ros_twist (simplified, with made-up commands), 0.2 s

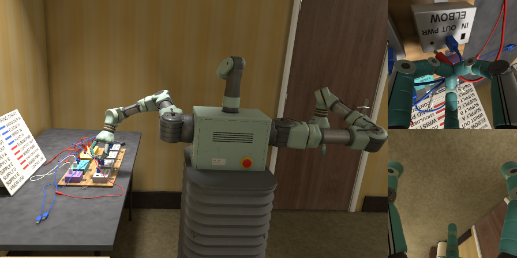R 231 -475 273, 0 0 -100, 100 0 0, 142, tips 0 -82 147, 71 41 147, -71 41 147. L 372 568 108, -44 26 -86, -80 -55 24, 1, tips 0 8 132, 7 -4 129, -7 -7 133. Base. Camera -1120 253 719, 96 -10 -27, -8 -99 7

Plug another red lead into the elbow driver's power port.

right_twist: {linear: {x: 0.000, y: 0.000, z: 0.000}, angular: {x: 0.00, y: 0.00, z: 0.00}}
right_gripper: {position: 0.142}
right_thumb: {thumb_x: 0.000, thumb_y: 0.000, thumb_z: 0.000}
right_index: {index_x: 0.000, index_y: 0.000, index_z: 0.000}
right_middle: {middle_x: 0.000, middle_y: 0.000, middle_z: 0.000}
left_twist: {linear: {x: -0.002, y: 0.001, z: -0.002}, angular: {x: 0.00, y: 0.00, z: 0.00}}
left_gripper: {position: 0.000}
left_thumb: {thumb_x: 0.000, thumb_y: 0.000, thumb_z: 0.000}
left_index: {index_x: 0.000, index_y: 0.000, index_z: 0.000}
left_middle: {middle_x: 0.000, middle_y: 0.000, middle_z: 0.000}
cmd_vel: {linear: {x: 0.000, y: 0.000}, angular: {z: 0.00}}
